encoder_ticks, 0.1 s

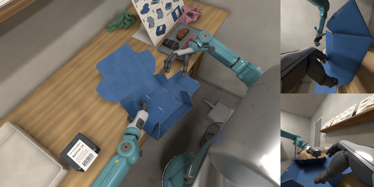R joints 12 49 12 99 127 -78 -29, 414 -282 987, -18 81 -56, 69 51 52, 77, tips 15 -5 124, 21 87 126, 4 86 125. L joints 84 39 -102 122 -6 -24 31, 473 -31 930, 71 -36 -60, 20 92 -33, 68, tips 15 -6 125, 21 -88 126, 4 -88 125. Torso joints 262. Base. Camera 229 172 1628, 35 -36 -87, -81 -58 -8
2188,2603,2179,3173,3497,1159,1713,77,15,-5,124,21,87,126,4,86,125,3009,2488,891,3433,1980,1772,2401,68,15,-6,125,21,-88,126,4,-88,125,262,0,0,2048

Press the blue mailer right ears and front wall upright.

2267,2638,2120,3160,3456,1125,1699,58,15,6,124,21,76,126,4,74,125,3010,2486,889,3432,1981,1772,2400,68,15,-6,125,22,-88,126,4,-88,125,262,0,0,2048
